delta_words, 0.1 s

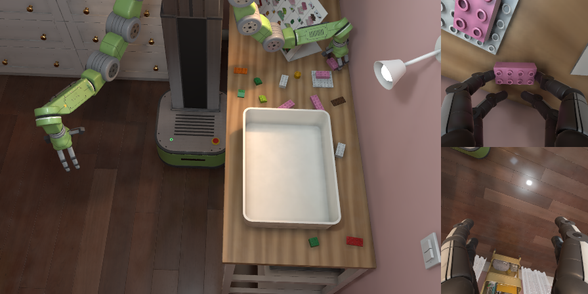R -548 1490 780, 0 100 0, 32 0 -95, 126, tips 18 -74 147, 18 74 147, -18 74 147, -18 -74 147. L 606 1623 1362, 19 98 10, -45 0 89, 58, tips 18 38 147, 18 -37 146, -18 -19 144, -18 19 144. Base. Camera 1648, 2 88 48, 100 -3 0

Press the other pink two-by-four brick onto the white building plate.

R right 0t500500500i500500500m500500500r500500500 L right 0 close 15t500493499i500509500m500491502r500509502 B500500500
